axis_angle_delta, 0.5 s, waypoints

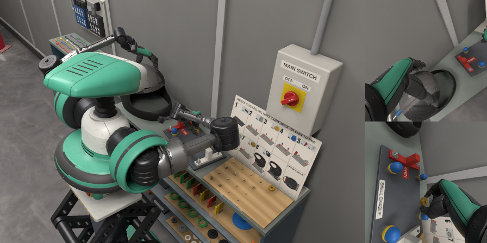R 511 50 101, 28 -33 -90, 75 66 -1, 11, tips 15 29 124, 15 65 125, 7 45 63, -10 42 56, -22 42 51. L 465 379 311, -1 1 -100, -99 16 1, 96, tips 15 12 123, 21 -106 124, 4 -106 125, -13 -107 122, -28 -104 102. Base. Camera -300 -809 1095, 50 60 -62, 76 -65 0

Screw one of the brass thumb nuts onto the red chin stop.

right position: -2.1 12.6 -0.3; rotation: 0.22 -0.12 -0.97 1.3; gripper: 0.0; thumb: 0.1 1.4 -0.4; index: 0.2 -1.4 -0.4; middle: 0.0 0.0 0.0; ring: 0.0 -0.1 0.1; little: 0.0 0.0 0.0
left position: 0.0 0.0 0.0; rotation: -0.98 -0.17 -0.07 0.1
